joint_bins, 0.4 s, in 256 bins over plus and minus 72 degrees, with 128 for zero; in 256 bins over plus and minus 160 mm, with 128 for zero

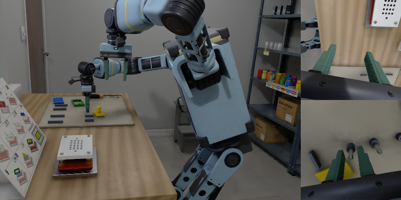R joints 95 32 -74 79 -105 94 35, 574 -206 41, -1 0 -100, 17 -99 0, 25. L joints -5 133 49 119 -52 82 144, 381 246 295, 1 0 -100, 100 -1 1, 56. Torso joints 443. Base. Camera 288 1273 491, -4 -96 -26, -100 3 5

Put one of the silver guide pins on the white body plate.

128 128 128 128 128 128 128 0 128 128 128 128 128 128 128 129 128 128 128 128
